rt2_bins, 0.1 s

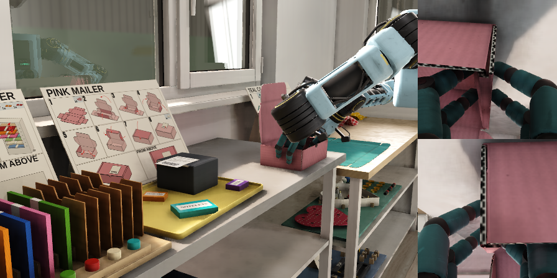R 433 -153 36, 64 -1 -77, 2 100 0, 2, tips 19 -7 130, 19 11 131, -19 12 131, -19 -7 129. L 416 59 40, 38 -9 -92, 0 100 -10, 16, tips 18 12 129, 19 -20 130, -19 -17 130, -19 10 129. Base. Camera -120 1266 344, 55 -81 -19, -83 -56 0

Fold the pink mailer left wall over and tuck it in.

0 128 128 128 128 128 128 255 128 128 128 128 128 128 128 128 128 128 128 128 128 128 128 123 128 126 254 128 127 127 128 129 127 128 129 127 128 127 127 128 128 128
